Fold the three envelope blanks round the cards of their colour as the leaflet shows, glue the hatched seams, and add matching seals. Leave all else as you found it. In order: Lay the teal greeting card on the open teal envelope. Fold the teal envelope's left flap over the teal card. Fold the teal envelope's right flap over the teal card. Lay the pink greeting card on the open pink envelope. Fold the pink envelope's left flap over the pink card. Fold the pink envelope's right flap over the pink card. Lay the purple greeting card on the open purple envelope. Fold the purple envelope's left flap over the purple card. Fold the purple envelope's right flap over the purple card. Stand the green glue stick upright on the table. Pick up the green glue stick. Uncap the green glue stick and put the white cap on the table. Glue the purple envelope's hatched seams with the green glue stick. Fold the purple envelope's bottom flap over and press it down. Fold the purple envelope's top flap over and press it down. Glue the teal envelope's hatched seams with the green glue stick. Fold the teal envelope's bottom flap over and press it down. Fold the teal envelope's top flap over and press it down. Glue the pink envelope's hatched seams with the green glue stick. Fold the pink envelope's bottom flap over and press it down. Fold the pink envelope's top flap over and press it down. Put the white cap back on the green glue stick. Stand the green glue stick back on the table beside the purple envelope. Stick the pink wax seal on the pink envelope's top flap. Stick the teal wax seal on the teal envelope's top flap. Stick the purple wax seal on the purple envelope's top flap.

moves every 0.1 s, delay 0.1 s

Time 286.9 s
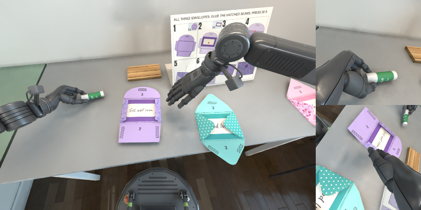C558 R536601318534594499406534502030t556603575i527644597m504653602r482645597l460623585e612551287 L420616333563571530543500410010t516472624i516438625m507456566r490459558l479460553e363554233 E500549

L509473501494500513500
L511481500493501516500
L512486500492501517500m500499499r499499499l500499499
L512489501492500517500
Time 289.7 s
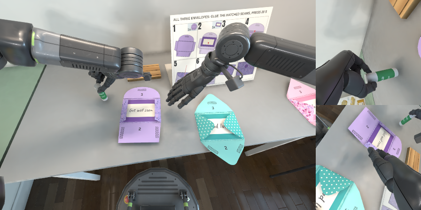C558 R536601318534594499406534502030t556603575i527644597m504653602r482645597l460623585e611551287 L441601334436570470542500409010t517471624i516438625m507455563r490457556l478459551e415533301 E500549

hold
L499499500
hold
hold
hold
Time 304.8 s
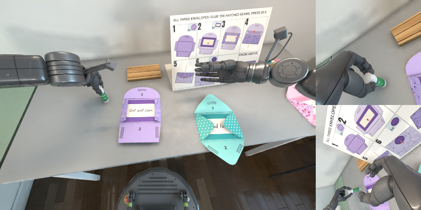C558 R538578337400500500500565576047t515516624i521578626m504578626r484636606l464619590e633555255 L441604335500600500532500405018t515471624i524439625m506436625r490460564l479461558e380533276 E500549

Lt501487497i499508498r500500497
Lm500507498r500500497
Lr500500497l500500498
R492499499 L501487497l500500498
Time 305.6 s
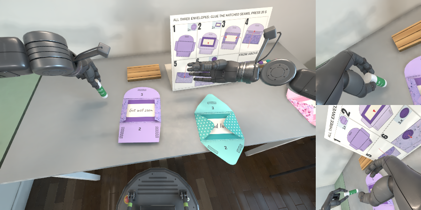C558 R529578337400500500500565576047t515516624i521578626m504578626r484636606l464619590e631554259 L443591332507600499533497406017t515471624i524440625m507437625r491459557l479460552e379529272 E500549

R488499499 L519488501496496482500t502487496i498507497m499506497
L519492502497496481500r499499499l500499499
L520494501497497481500r500499499
L519495501497497481500t501486496
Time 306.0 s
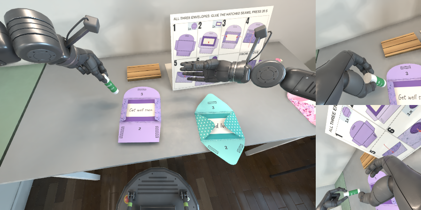C558 R524577336400500500500565576047t515516624i521578626m504578626r484636606l464619590e629551264 L453586333534594495535483408017t515471624i523440625m506437624r490458557l478459551e378529270 E500549

L519495502497496481500
L519496502497496481500r500499499
L519496501496497481500i499507498
L519496501496497481500e499506500
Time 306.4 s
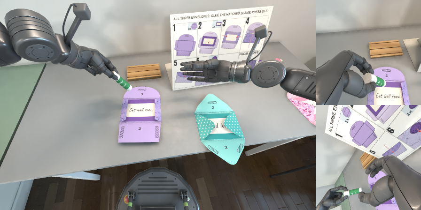C558 R524577336400500500500565576047t515516624i521578626m504578626r484636606l464619590e629551264 L462584334559581493533468411017t515471624i523440625m506437624r490458556l478458551e377533270 E500549

L520495502497496481500
L520496501497496482500
L520496501497497482500t501484495i499508497m500507497
L520496501497497481500t500487497i499507498m500506498
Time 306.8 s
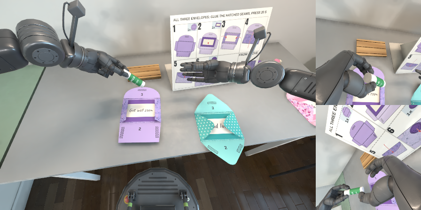C558 R524578337400500500500565576047t515516624i521578626m504578626r484636606l464619590e629552264 L472582335579561493527455415017t515471624i523440625m506437624r490457556l478458551e376537271 E500549

L520496501497496481500t500486496
L520496501497496481500t501484495i499508497m500507497
L521497501497497481500t501486496i499507497
L521497501496497481500t501487497i499507498m500506498e503511507
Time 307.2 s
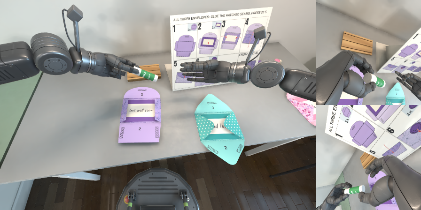C558 R524578337400500500500565576047t515516624i521578626m504578626r484636606l464619590e629552264 L481580336593537495517445418017t514471624i524441625m506437625r490457556l478458551e377542272 E500549

L521497500496496481500e506510509
L521497500497496481500
L521496500497497481500
L516497500497497485500t502486496m500507497
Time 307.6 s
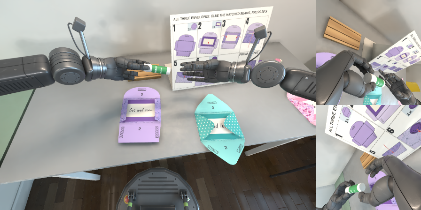C558 R524577336400500500500565576047t515516624i521578626m504578626r484636606l464619590e629552264 L491578337600509499505438422017t514471624i524441625m506437625r490457556l478458551e378547276 E500549

Lt502487496
hold
Lm500506498
L500499499
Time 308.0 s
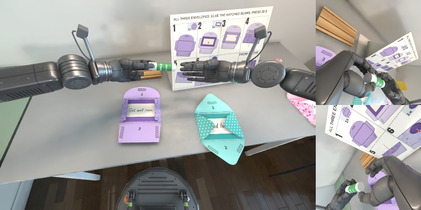C558 R524577336400500500500565576047t515516624i521578626m504578626r484636606l464619590e629552264 L494577337600500501500436423017t514471624i524441625m506437624r490457556l478458551e380552277 E500549

hold
R496499499
R490498497500501501500
R486498496500502501500e493483511
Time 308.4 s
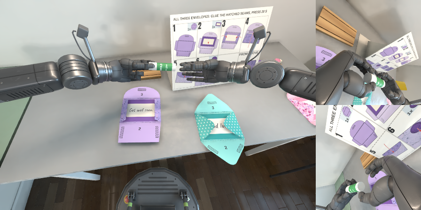C558 R523577336400499500500565576047t515516624i521578626m504578626r484636606l464619590e629551264 L494577337600500501500436423017t514471624i524441625m506437625r490457556l478458551e380552277 E500549

R485498495501502501500e493484511
R485497494501502502500e496495508
R482499495e495509510
R477498498
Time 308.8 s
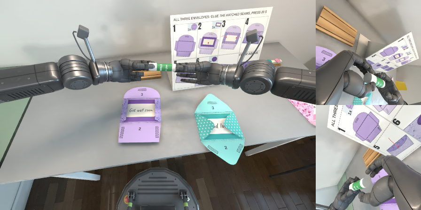C558 R517577335400497503500564577047t515516624i521578626m504578626r484636606l464619590e627547268 L494577337600500501500436423017t514471624i524441625m506437625r490457556l478458551e380552278 E500549

R474498500
R474498500
R482497500
R493498500
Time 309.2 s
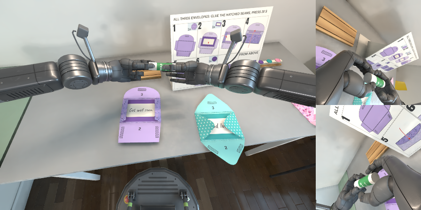C558 R506577335400497503500564577047t515516624i521578626m504578626r484636606l464619590e622555275 L494577337600500501500436423017t514471624i524441625m506437625r490457556l478458551e380552277 E500549

hold
hold
Rt500502500i500498500m500497500
Rt499515500i501495501m500494501
Rt499520498i501488498m500489497
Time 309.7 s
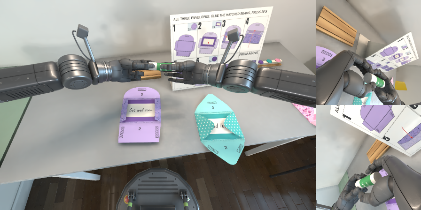C558 R505576335400497503500564577046t515516624i521578626m504577626r484636606l464619590e621556276 L494577337600500501500436423017t514471624i524441625m506437625r490457556l478458551e380552277 E500549

Rt501522497i501488498m500489497
Rt503522495i500488498m500489496
Rt504522493i500489496m501489495
Rt503522493i500489497
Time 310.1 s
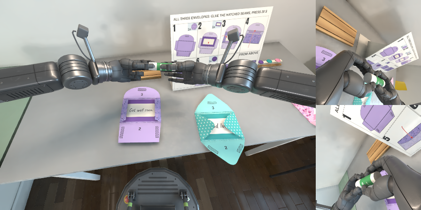C558 R505576335400497503500564577018t515535624i522568625m503567624r484636606l464619590e621556276 L494577337600500501500436423017t514471624i524440625m506437625r490457556l478458551e380552277 E500549

Rt502522493 Lt503487497i498508497
Rt500522492
Rt499522492
Rt498522492m501491497 Lt502485496i498509497m500508497
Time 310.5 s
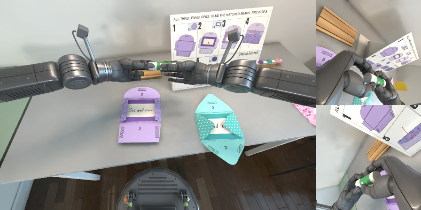C558 R505576335400497503500564577016t516536624i524568625m504566623r484636606l464619590e621556276 L494577337600500501501436423017t515471624i523440625m506437625r490457556l478458551e380552277 E500549

Lt502487496i499508497m500507497
R501499499 L499499499t503484496i498509497m500508497
R507499499 L493499499t504482495i498510496m500509496
R514499499 L486498499t504481494m500510496
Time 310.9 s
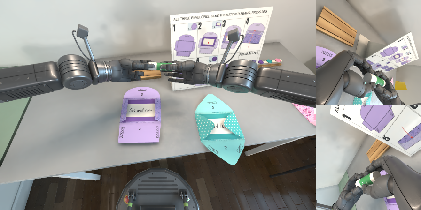C558 R505576335400497503500564577016t514536624i524568625m504567624r484636606l464619590e621556276 L494577337600500501500436423017t514471624i524441625m506437625r490457556l478458551e380552277 E500549

R519500499 L482498500
R516499498 L485498499t501487497i499507498m500506498e494485491
R514500498501499499500 L493500496500501502500t501487496e498488496
R513500498502498499500 L500501493500501505500e501492500
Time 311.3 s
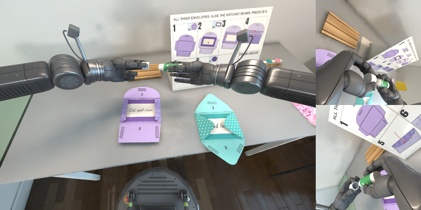C558 R512577335400497503501564577016t512537624i524567625m504568624r484636606l464619590e624552272 L488577337600500501500436423017t516471625i523440625m507438624r490457556l478458551e377548274 E500549

R513501499502497498500 L505503491500500507500i499508497e501495502
R513500500503497498500e503484494 L505501492501499507500e502497503
R512499500503498498500e507505490 L505501491500500506500
R512499498504497498500 L506501490500500507500
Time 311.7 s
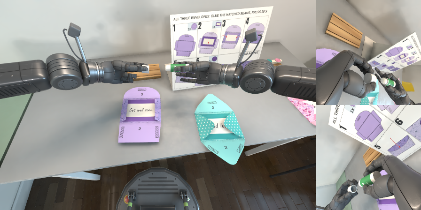C558 R518577335400499500499562579016t512537624i524567625m504568624r484636606l464619590e626544269 L488578334600508501506436423017t516472624i523441625m507438625r490457556l478458551e377545274 E500549

R511500498507493495500 L510504485501500512500
R509501498510490493500 L514506480501500517500
R506501498512488492500 L515506478501500518500t501485496
R505501498513488491500 L515506477500500519500
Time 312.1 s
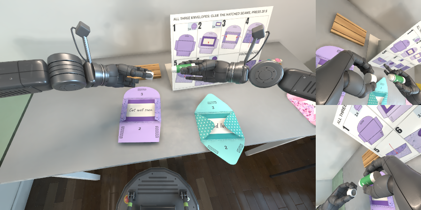C558 R522578334401506491496554584016t512537624i524567625m504568624r484636606l464619590e629553265 L492581328597525501517439423017t516472624i523441625m507438625r490457556l478458551e379543277 E500549

R505501498512488491500 L515506477500500519500t500486497i499507498
R505500498512488491500 L515507477501500519500t501486496e530478525
R505500498512488492500 L515507477501500518500t501483495i498508497m499507497e535476525
R505501498513488492500 L516507477501500518500t501486496i498507497m499506497
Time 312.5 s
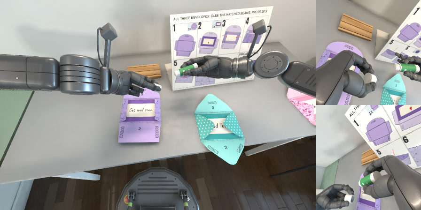C558 R525579333406522476486540591016t512537624i524567625m504568624r484636606l464619590e628556265 L498585319586551501533446422017t515472625i524441625m507437625r490457556l478458551e389536286 E500549

R505501498513488491500 L516508477500500519500
R504500498512488491500 L516507477500500519500
R504500497512489491500 L516507477501500519500
R504501497512489492500 L515507478501500518500m500506498e559478514
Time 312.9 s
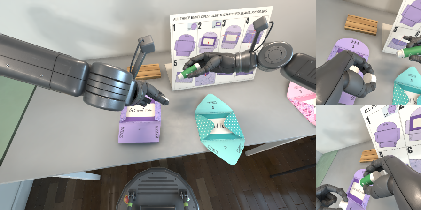C558 R527581332415539465473525593016t512537624i524567625m504568624r484636606l464619590e627557266 L505589309569573502547458422017t515471624i523441625m506438624r490457556l478458551e408526297 E500549

R504501497512488492500 L516508477500500518500e561479510
R504501497512488491500 L516508477500500519500
R504501497512488491500 L516508477500500519500
R503500497512488491500 L516508477501500518500
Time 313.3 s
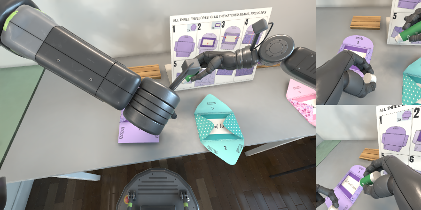C558 R530583331427556460460513591016t512537624i524567625m504568624r484636606l464619590e626557269 L511594300546589503556473422017t515471624i523441625m506437624r490457556l478458551e434518302 E500549

R503500497512489491500 L515509478501500518500e558503498
R503500497512489491500 L515509478501500518500e556515498
R503501496512488492500 L516509477500500519500e556524497
R503500497512488492500 L515507479500500517500e547522495
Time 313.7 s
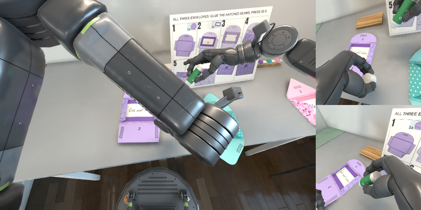C558 R532584330443572460445503584016t512537624i524567625m504568624r484636606l464619590e624556270 L517598290520598504562491422017t515471624i523440625m506437624r490457556l478458551e460518301 E500549

R504501496512488491500 L509505486500500510500e528514496
R503502496512488491500e499495502 Le510506500
R502501496512488491500
R503501496512488491500
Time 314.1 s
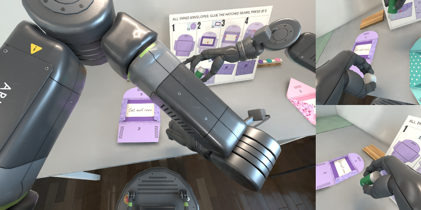C558 R535586329459584465431497573016t512537624i524567625m504568624r484636606l464619590e623555272 L520601285503600504562501422017t515471624i523440625m506437624r490457556l478458551e472525299 E500549

R504501495512488492500
R504501495512489492500
R504501495512489491500 Lt500487497
R503501495512488491500
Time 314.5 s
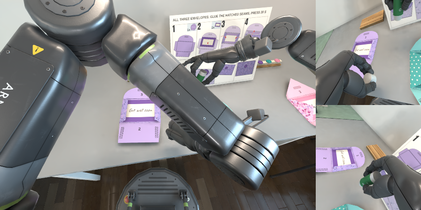C558 R538587328476594476419495558016t512537624i524567625m504568624r484636606l464619590e623554272 L520601285504600504562501422017t515471624i523440625m506437624r490457556l478458551e472525300 E500549

R503502495512488491500
R504502495512488492500 Lt501486496i500506498
R504502495512488492500
R504502495511490492500
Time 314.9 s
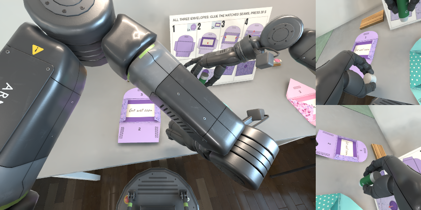C558 R540589327492599490409497542016t512537624i524567625m504568624r484636606l464619590e624553272 L520601285504600504562500422018t514472625i523441625m506437624r490457556l478458551e472525300 E500549

R502500497506494495500
R500499499
hold
hold
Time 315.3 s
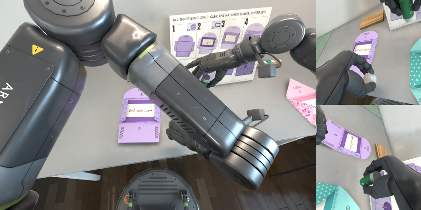C558 R542590326500600500405500533016t512537624i524567625m504568624r484636606l464619590e624552272 L520601285504600504562500422017t514471624i524441625m506437625r490457556l478458551e472525300 E500549

L498517504e499526508
L497535508e495550515
L496541508i498507498m500507497e494558513
L497534506501501499500t502484496i498508498m500508497e495549507
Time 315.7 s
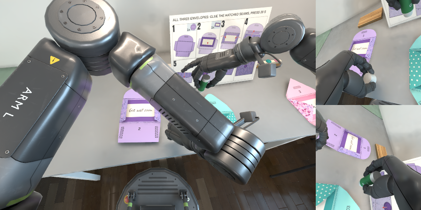C558 R542590326500600500406500533016t512537624i524567625m504568624r484636606l464619590e624552272 L520608287504600503562500422017t514471624i524441625m506437625r490457556l478458551e471536303 E500549

L498525502t502482494i498509497m500509496e496535503
L498516500t502481494e498523501
L499507499t502484495i499508497m500508497
Lt502487497i499506498m499506498
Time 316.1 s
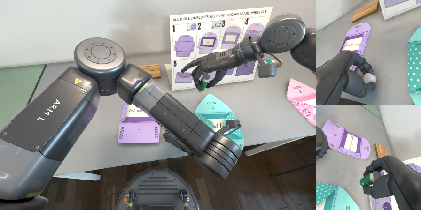C558 R542589326500600500406500533016t512537624i524567625m504568624r484636606l464619590e624552272 L519620289504600504562500421017t514471624i523441625m507437624r490457556l478458551e469552305 E500549

Lt502486496
Lt502484495i498508497m499508497
Lt501487497i499506498m500506498
Lt500496499i500502499m500502499
Lt500501500i500499500m500499500
Lt500501500m500499500
Lt500502500i500498500m500498500
Lt500502500i500498500m500497500
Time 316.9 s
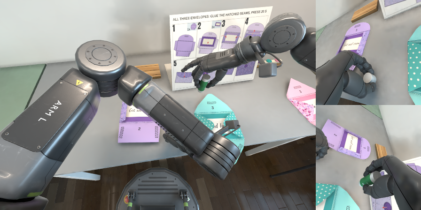C558 R542589326500600500406500533016t512537624i524567625m504568624r484636606l464619590e624552272 L519621289504600504562500421021t514473624i523439625m506436625r490457556l478458551e469552305 E500549

Lt500506500i500492500m500494500r500501501l500501501
Lt501507500i500489500m500492500r500501502l501503503
Lt501505500m500494501r500500505l500502505
Lr500501504
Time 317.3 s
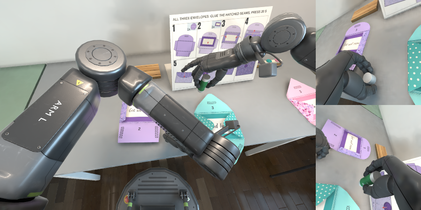C558 R542589326500600500406500533016t512537624i524567625m504568624r484636606l464619590e624552272 L519621288504600504562500421034t515479624i524430625m506429625r490458557l479461553e469552305 E500549

Li500498500r500501507l500500503
hold
L499495500r500501505l501500502
L497477502500502500500r500500502e492498502
